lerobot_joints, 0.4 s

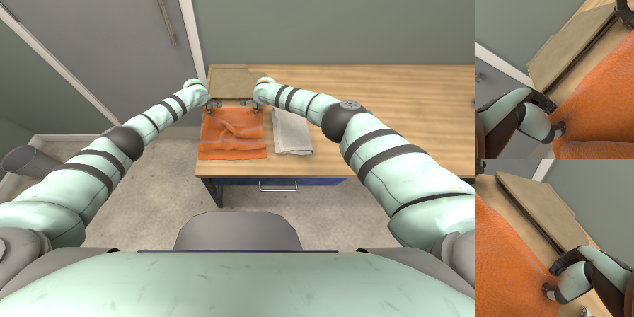R joints 75 19 -81 43 68 -53 70, 661 -82 812, -4 0 -100, 100 0 -4, 23, tips 13 25 102, 17 58 104, 4 64 104. L joints 61 23 -50 53 51 -64 60, 654 133 812, -4 0 -100, -100 1 4, 15, tips 14 -30 101, 17 -54 103, 4 -62 104. Torso joints 272. Base. Head 0 57. Camera 110 0 1379, 46 0 -89, 0 -100 0
{"right_j1.pos": 75.2, "right_j2.pos": 19.1, "right_j3.pos": -81.3, "right_j4.pos": 42.6, "right_j5.pos": 67.7, "right_j6.pos": -52.8, "right_j7.pos": 69.8, "right_grip.pos": 29, "right_thumb_x.pos": 13.4, "right_thumb_y.pos": 25.3, "right_thumb_z.pos": 102.3, "right_index_x.pos": 17.1, "right_index_y.pos": 57.6, "right_index_z.pos": 103.7, "right_middle_x.pos": 3.6, "right_middle_y.pos": 64.3, "right_middle_z.pos": 103.7, "left_j1.pos": 60.6, "left_j2.pos": 22.9, "left_j3.pos": -50.4, "left_j4.pos": 52.6, "left_j5.pos": 50.5, "left_j6.pos": -64.0, "left_j7.pos": 60.0, "left_grip.pos": 19, "left_thumb_x.pos": 13.8, "left_thumb_y.pos": -30.3, "left_thumb_z.pos": 101.3, "left_index_x.pos": 17.2, "left_index_y.pos": -53.9, "left_index_z.pos": 103.2, "left_middle_x.pos": 3.7, "left_middle_y.pos": -62.4, "left_middle_z.pos": 103.8, "t1.pos": 271.6, "forward.pos": 0.0, "left.pos": 0.0, "turn_left.pos": 0.0, "pan.pos": 0.0, "tilt.pos": 57.3}

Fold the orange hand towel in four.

{"right_j1.pos": 75.3, "right_j2.pos": 18.2, "right_j3.pos": -81.1, "right_j4.pos": 40.5, "right_j5.pos": 68.1, "right_j6.pos": -52.1, "right_j7.pos": 68.3, "right_grip.pos": 0, "right_thumb_x.pos": 14.7, "right_thumb_y.pos": 44.9, "right_thumb_z.pos": 96.1, "right_index_x.pos": 17.1, "right_index_y.pos": 41.4, "right_index_z.pos": 100.1, "right_middle_x.pos": 3.6, "right_middle_y.pos": 49.8, "right_middle_z.pos": 101.3, "left_j1.pos": 61.1, "left_j2.pos": 22.5, "left_j3.pos": -50.4, "left_j4.pos": 51.2, "left_j5.pos": 50.6, "left_j6.pos": -63.2, "left_j7.pos": 59.2, "left_grip.pos": 0, "left_thumb_x.pos": 14.3, "left_thumb_y.pos": -37.2, "left_thumb_z.pos": 99.4, "left_index_x.pos": 17.1, "left_index_y.pos": -47.6, "left_index_z.pos": 101.7, "left_middle_x.pos": 3.6, "left_middle_y.pos": -53.3, "left_middle_z.pos": 103.0, "t1.pos": 271.6, "forward.pos": 0.0, "left.pos": 0.0, "turn_left.pos": 0.0, "pan.pos": -0.1, "tilt.pos": 57.2}
